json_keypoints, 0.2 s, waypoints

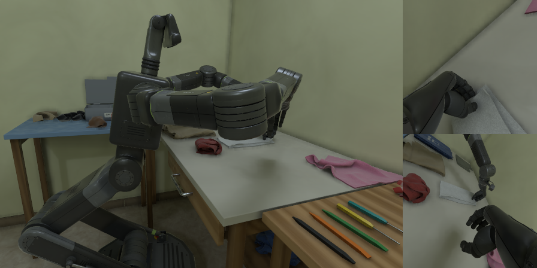R 489 -148 943, 5 13 -99, 32 94 14, 37, tips 15 21 124, 21 73 125, 4 73 125, -13 74 122, -28 75 109. L 649 174 817, -14 -3 -99, -97 -18 14, 12, tips 14 -32 125, 21 -59 126, 4 -58 126, -13 -58 122, -28 -60 109. Base. Camera 105 -900 1139, 17 95 -26, 99 -17 4
{"right": {"points": [482.5, -163.8, 1061.5, 479.3, -174.8, 938.7, 497.7, -121.6, 946.6], "thumb": [15.3, 20.7, 124.3], "index": [21.0, 72.5, 125.5], "middle": [4.0, 72.5, 125.3], "ring": [-12.6, 73.5, 121.5], "little": [-27.5, 74.9, 109.3]}, "left": {"points": [666.2, 177.6, 936.0, 633.7, 171.5, 819.5, 664.7, 177.3, 814.9], "thumb": [14.4, -31.6, 125.2], "index": [21.3, -59.1, 126.0], "middle": [4.0, -57.7, 125.6], "ring": [-12.5, -58.0, 121.6], "little": [-28.1, -59.6, 109.3]}, "base": [0.0, 0.0, 0.000]}

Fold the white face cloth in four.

{"right": {"points": [482.9, -163.7, 1061.2, 479.7, -174.5, 938.4, 498.0, -121.6, 946.3], "thumb": [15.2, 20.3, 124.6], "index": [20.9, 72.9, 125.6], "ring": [-12.7, 73.7, 121.5], "little": [-27.4, 75.0, 109.6]}, "left": {"points": [664.2, 178.1, 933.2, 635.3, 172.9, 816.3, 658.0, 177.1, 812.8], "thumb": [14.6, -34.0, 124.3], "index": [21.3, -52.3, 125.5], "middle": [4.0, -51.7, 125.1], "ring": [-12.5, -53.1, 121.6], "little": [-27.5, -53.6, 109.3]}, "base": [-0.2, 0.1, 0.000]}
